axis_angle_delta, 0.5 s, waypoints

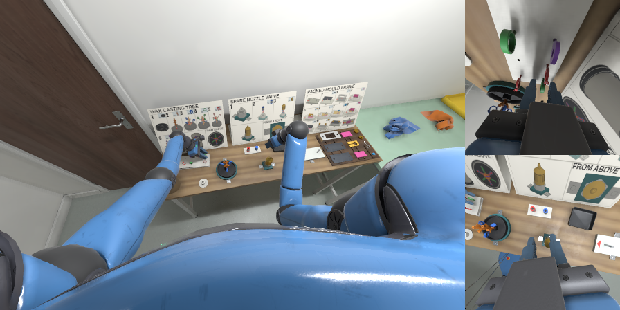R 510 -282 218, 39 15 -91, 35 -94 0, 30. L 612 75 38, -4 -50 -87, 100 -9 0, 26. Base. Camera 96 -12 875, 50 -9 -86, -17 -99 0

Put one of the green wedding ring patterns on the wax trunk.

right position: 0.0 0.0 0.0
left position: 0.0 0.0 0.0; rotation: 0.64 0.34 0.69 0.1; gripper: 0.0
base: 0.0 0.0 0.0
